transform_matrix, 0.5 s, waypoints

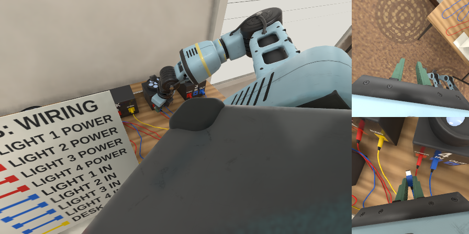R 474 -443 79, 35 -1 -94, -3 -100 0, 14. L 288 570 332, 35 0 -94, -1 -100 0, 30. Base. Head -58 48. Camera 139 -67 566, 36 -57 -74, -85 -53 0
right matrix: 0.937 -0.028 0.347 0.474 -0.027 -1.000 -0.009 -0.443 0.347 -0.001 -0.938 0.079; gripper: 0.014
left matrix: 0.938 -0.007 0.346 0.288 -0.007 -1.000 0.001 0.570 0.346 -0.004 -0.938 0.332; gripper: 0.030
base: 0.000 0.000 0.000
head: -1.011 0.838

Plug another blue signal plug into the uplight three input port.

right matrix: 0.845 -0.443 0.300 0.375 -0.417 -0.897 -0.149 -0.609 0.335 0.001 -0.942 0.105; gripper: 0.000
left matrix: 0.938 -0.006 0.345 0.288 -0.007 -1.000 0.002 0.570 0.345 -0.004 -0.938 0.331
